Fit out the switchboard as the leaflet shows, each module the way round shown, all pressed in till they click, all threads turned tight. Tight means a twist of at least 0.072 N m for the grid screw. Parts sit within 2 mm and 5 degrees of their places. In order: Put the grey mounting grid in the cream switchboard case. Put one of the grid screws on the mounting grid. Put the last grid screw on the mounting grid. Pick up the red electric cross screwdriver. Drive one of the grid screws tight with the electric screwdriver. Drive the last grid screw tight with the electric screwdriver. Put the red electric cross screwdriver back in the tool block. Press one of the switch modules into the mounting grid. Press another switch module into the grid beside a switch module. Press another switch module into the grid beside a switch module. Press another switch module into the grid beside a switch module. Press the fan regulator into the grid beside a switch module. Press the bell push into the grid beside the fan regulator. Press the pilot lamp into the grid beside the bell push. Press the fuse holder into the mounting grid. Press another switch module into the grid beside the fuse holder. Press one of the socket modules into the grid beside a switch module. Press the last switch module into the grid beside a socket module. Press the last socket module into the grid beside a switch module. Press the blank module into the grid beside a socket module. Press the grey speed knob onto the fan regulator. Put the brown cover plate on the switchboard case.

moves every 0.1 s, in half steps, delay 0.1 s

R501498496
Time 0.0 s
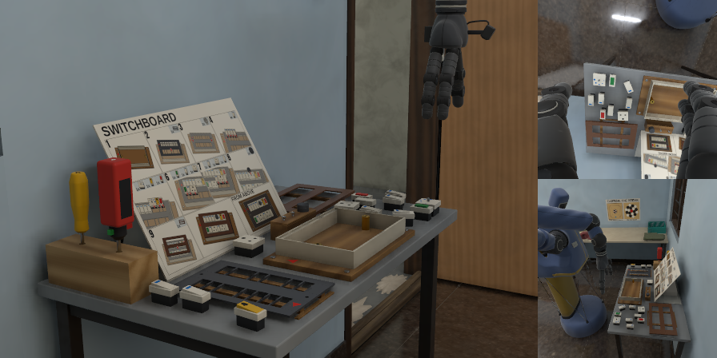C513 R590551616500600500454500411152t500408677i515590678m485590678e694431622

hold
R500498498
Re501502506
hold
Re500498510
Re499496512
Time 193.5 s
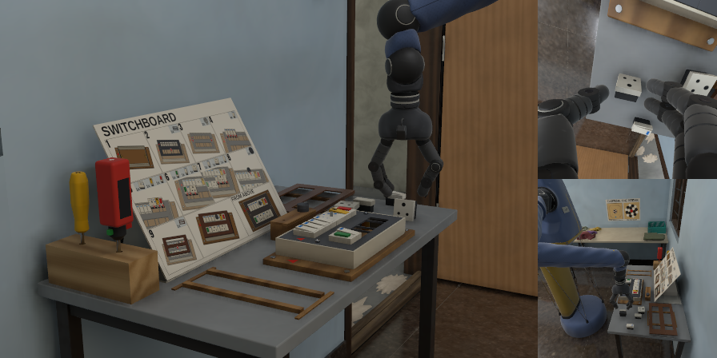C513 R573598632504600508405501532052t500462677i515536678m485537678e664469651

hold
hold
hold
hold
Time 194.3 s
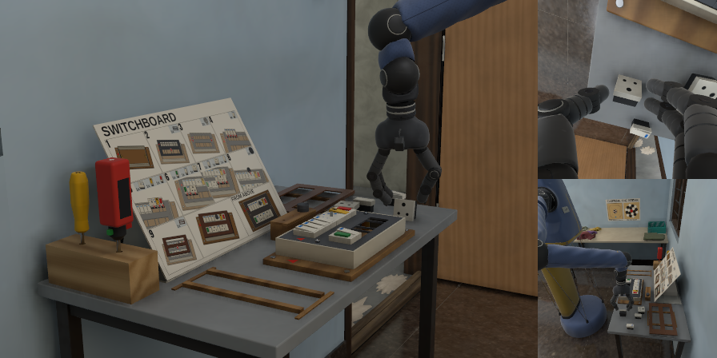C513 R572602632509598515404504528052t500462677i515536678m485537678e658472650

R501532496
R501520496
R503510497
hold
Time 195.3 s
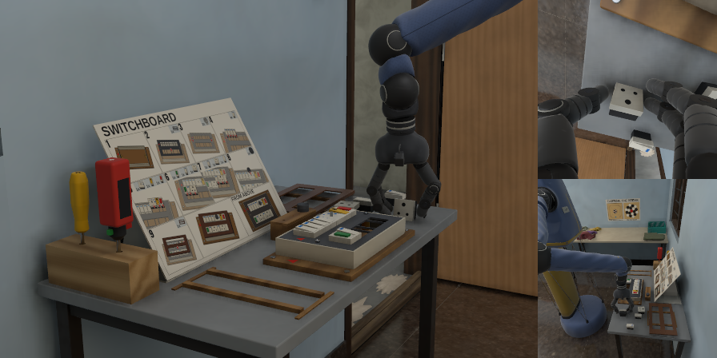C513 R572609632508599515404504528052t500462677i515536678m485537678e657476649

Rt500505500i500496500m500495500
Rt500505500i500494500m500495500
Rt500503499i500497499m500498499
Rt500506498i500495499m500495499
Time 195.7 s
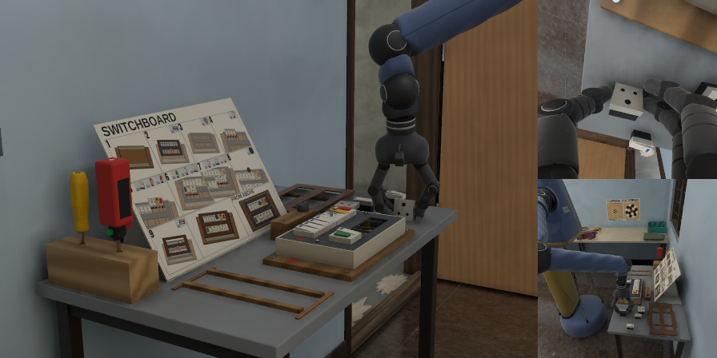C513 R572609632508599515404504528042t500468677i515532678m485532678e657476649

Rt500509497i500494498m500493498
Rm500492498
R500490498t500508498i500495499m500491498
R500480498498500501500m500490498
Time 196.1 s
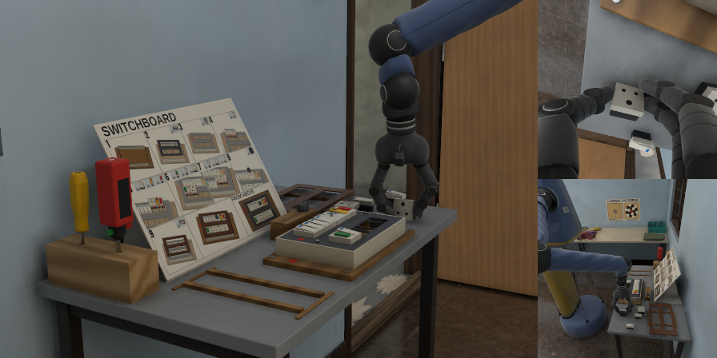C513 R572609632508599515404504528035t500471676i515525677m485531678e657476649

R500478498493500503500
R502486499488500507500m500489498
R504492501481500512500t500508498i500499500e549480503
R507494504474500516500
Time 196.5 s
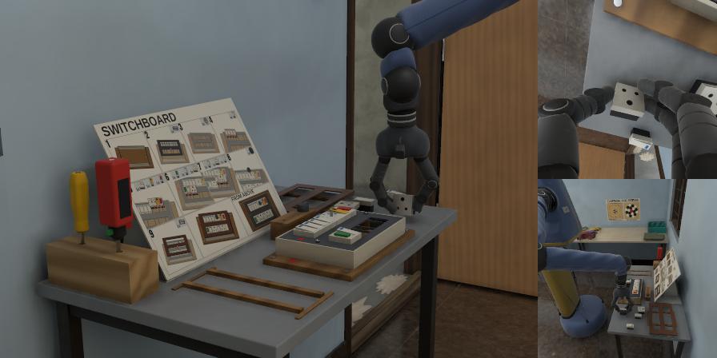C513 R572606631506599510404503528033t500471676i515523676m485532678e661474650

R505494505469500519500
R505496505467500519500
R503494505467500519500t500506499i500501500m500490497
R505496505466502521500t500505500m500491498
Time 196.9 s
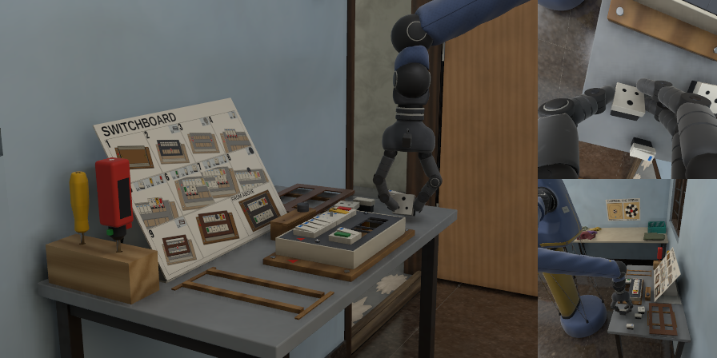C513 R573606632494599489404498528033t500472676i515522676m485532679e673470650

R505496505468502521500t500504500i500502501
R507496506468500521500t500504499m500492498
R505496505466500521500t500503499i500502501m500493498
R505498505467502519500t500502499i500503500m500494498
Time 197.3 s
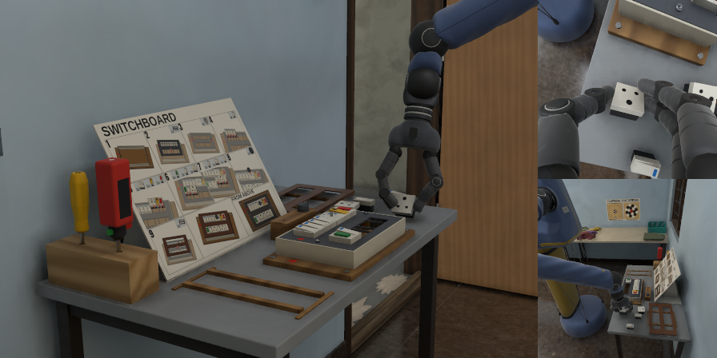C513 R573606633481592466405491530034t500471677i515523677m485532678e682469649

R505498503467502519500t500501500i500503501m500495499
R505498503467500519500
R505498503469500519500t500505499i500499500m500493499
R503498503469502519500t500507498m500492498e486524497
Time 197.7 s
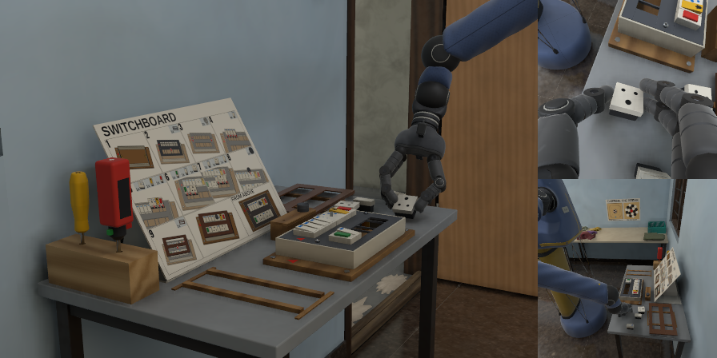C513 R574606633471580447406487533037t500469677i515526677m485531678e685471648

R506500501467502519500t500506498m500493498
R503498503469502519500m500493499
R506500501469502519500t500504499m500494499
R506500501471500518500
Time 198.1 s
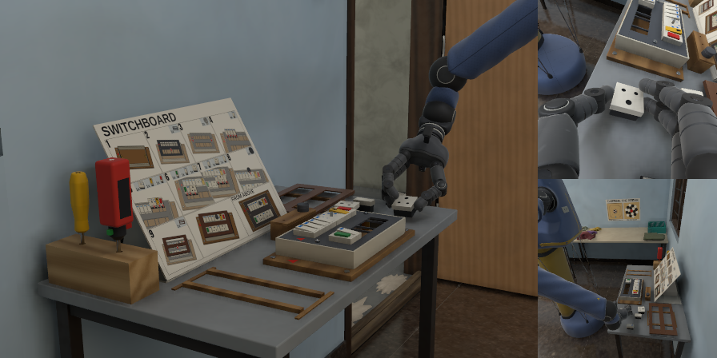C513 R574605634460557429409483538035t500470677i515525677m485531678e682477647

R504502499474500514500
R500502498481500512500t500503499i500501500
R503506497488500507500
R501512496
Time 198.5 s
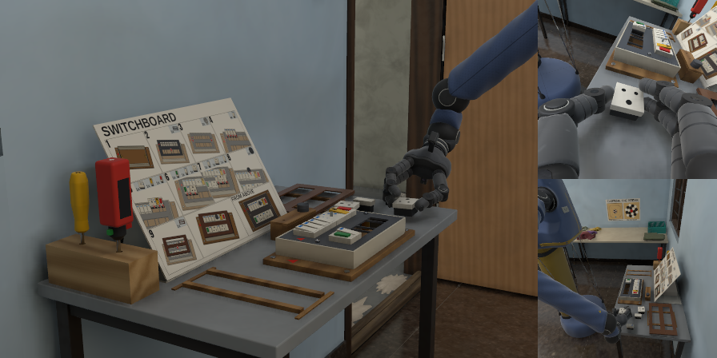C513 R575606634454538420411480541035t500470677i515525677m485531679e677484645

R501512496m500493498
R501506496t500505499i500499500m500492498
Rt500506499i500498500
Rt500507498m500492498
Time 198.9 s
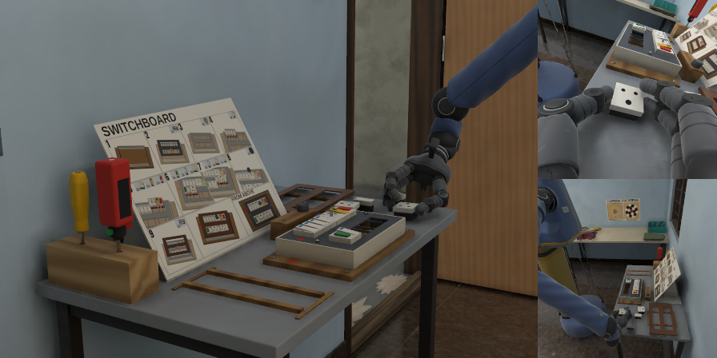C513 R575608634454536419411480541036t500470677i515526677m485531678e675487645

hold
Rt500503499m500496499
Rt500499500i500501500m500499500
Rt500498500i500503500m500501500
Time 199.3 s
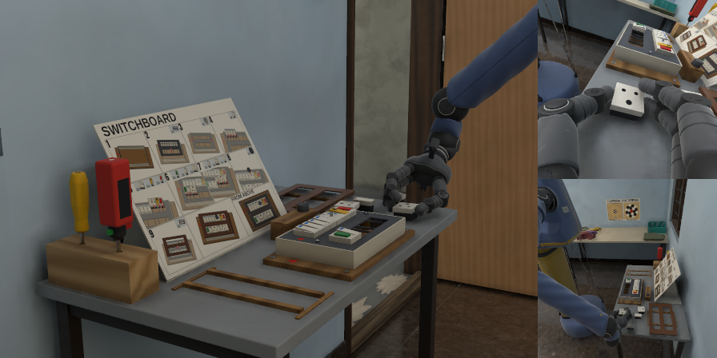C513 R575608634454536419411480541035t500471676i515524677m485531678e675487645

Rt500497500i500504500m500503500
Rt500496500i500505500m500504500
Rt500493500i500510500m500507500
Rm500504500
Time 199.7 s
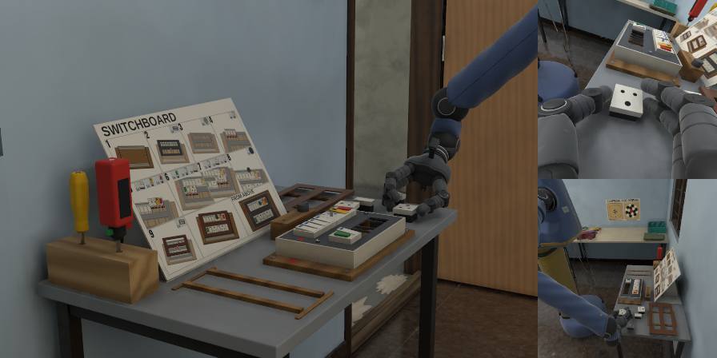C513 R575608634454536419411480541043t500466677i515528677m485534679e675487645

Ri500507501
hold
Rm500499500
R502486499i500501500
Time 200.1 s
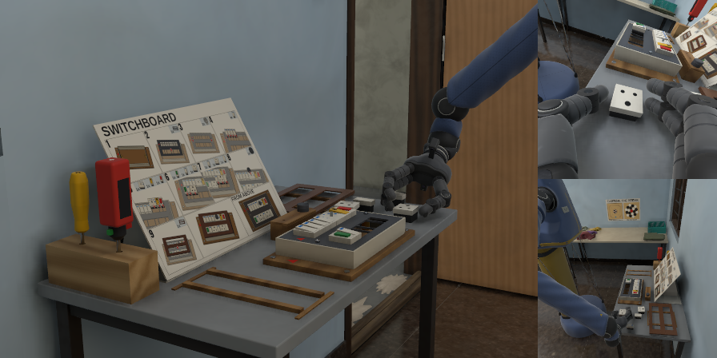C513 R575608634454536419411480541053t500461677i515536678m485538679e675487645

R505466505
R504456507502498499500
R503462505507492497500
R500472502515484497500
